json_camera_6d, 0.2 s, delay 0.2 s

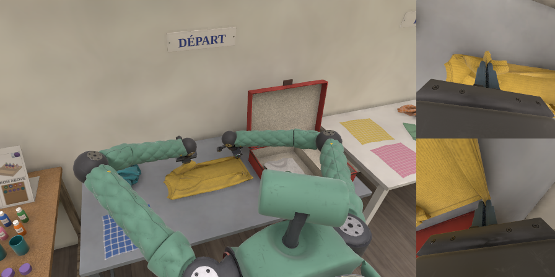R 184 100 1728, 32 47 82, -36 -74 57, 4. L -133 123 1575, -17 40 90, 95 -19 26, 3. Base. Camera 1192, 1 -78 -62
{"right": {"position": [0.184, 0.100, 1.728], "rotation": [-0.877, 0.476, 0.069, -0.359, -0.743, 0.566], "gripper": 0.004}, "left": {"position": [-0.133, 0.123, 1.575], "rotation": [-0.273, -0.898, 0.345, 0.948, -0.189, 0.257], "gripper": 0.003}, "base": [0.000, 0.000, 0.000]}

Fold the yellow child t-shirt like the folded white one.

{"right": {"position": [0.188, 0.111, 1.718], "rotation": [-0.889, 0.454, 0.069, -0.369, -0.796, 0.480], "gripper": 0.006}, "left": {"position": [-0.118, 0.174, 1.556], "rotation": [-0.228, -0.962, 0.149, 0.948, -0.185, 0.260], "gripper": 0.000}, "base": [0.000, 0.000, 0.000]}
